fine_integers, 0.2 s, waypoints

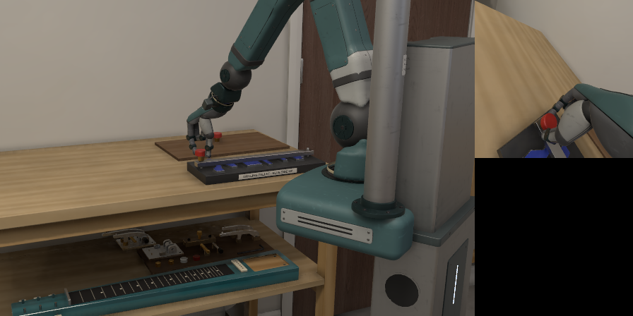R 523 -66 71, 0 0 -100, 98 -17 0, 16, tips 11 24 125, 18 65 125, 6 44 69. Base. Camera -416 1090 454, 56 -79 -26, -81 -58 1
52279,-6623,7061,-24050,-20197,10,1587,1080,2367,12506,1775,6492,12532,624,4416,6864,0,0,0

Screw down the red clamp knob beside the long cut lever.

52270,-6625,7139,-24047,-20185,15,149,1845,2756,12389,1564,6229,12429,621,4394,6810,-2,0,5
